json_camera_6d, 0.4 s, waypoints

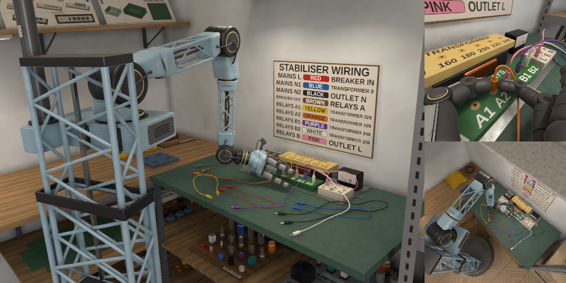R 325 117 1667, 97 25 0, -8 28 -96, 7, tips 0 -18 158, 30 115 165, 0 13 159, -30 117 163. Camera 1505, -5 -96 -29
{"arm": {"position": [0.325, 0.117, 1.667], "rotation": [0.239, -0.925, -0.295, -0.078, 0.284, -0.956], "gripper": 0.007, "thumb": [0.000, -0.018, 0.158], "index": [0.030, 0.115, 0.165], "middle": [0.000, 0.013, 0.159], "ring": [-0.030, 0.117, 0.163]}}

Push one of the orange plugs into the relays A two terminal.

{"arm": {"position": [0.330, 0.116, 1.666], "rotation": [0.242, -0.931, -0.272, -0.080, 0.260, -0.962], "gripper": 0.016, "thumb": [0.000, -0.021, 0.158], "index": [0.030, 0.125, 0.157], "middle": [0.000, 0.018, 0.160], "ring": [-0.030, 0.124, 0.157]}}
